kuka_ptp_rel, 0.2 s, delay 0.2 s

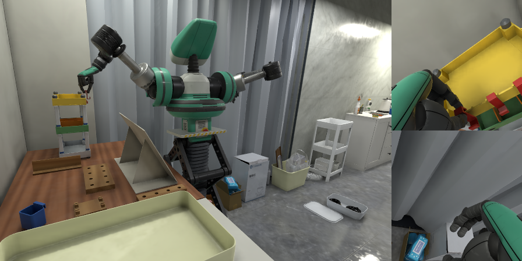R joints 65 137 -61 128 -85 47 -153, 303 -524 296, 1 0 -100, 91 -41 1, 36, tips 15 21 124, 24 73 126, 6 73 126, -10 40 66, -21 39 60. L joints 26 133 -16 119 -88 93 -71, 321 512 373, -1 4 -100, 9 -99 -4, 0, tips 16 -37 125, 17 -58 126, 6 -45 63, -10 -43 56, -22 -41 51. Torso joints 274. Base. Camera -1011 601 479, 83 -50 -25, -51 -86 4

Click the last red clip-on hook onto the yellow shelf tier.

R: GRIP(35.9)
L: PTP_REL {A1 -4.20, A2 -0.54, A3 1.82, A4 -3.48, A5 1.14, A6 1.94, A7 -4.00}
